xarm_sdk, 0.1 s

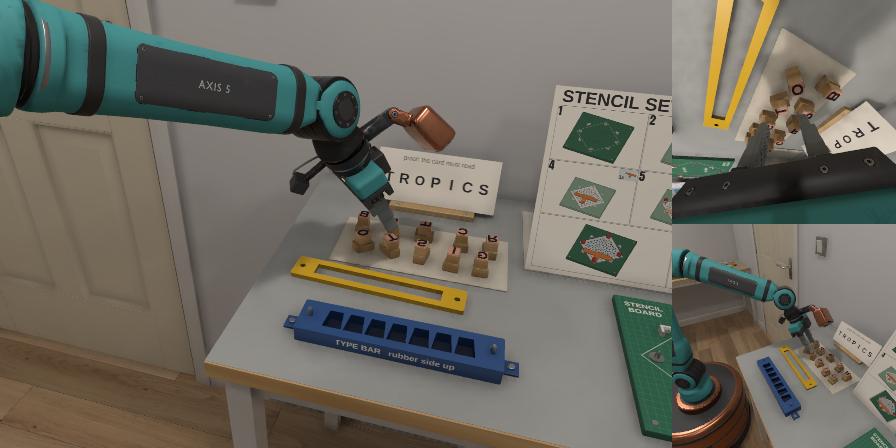R 663 259 82, 47 6 -88, -12 99 0, 41. Camera 369 -419 542, 26 80 -54, 96 -29 2
arm.set_servo_cartesian([663.4, 258.7, 82.2, -180.0, 28.5, -173.0])
arm.set_gripper_position(319)

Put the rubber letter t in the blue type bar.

arm.set_servo_cartesian([667.3, 255.5, 62.7, -180.0, 29.3, -172.8])
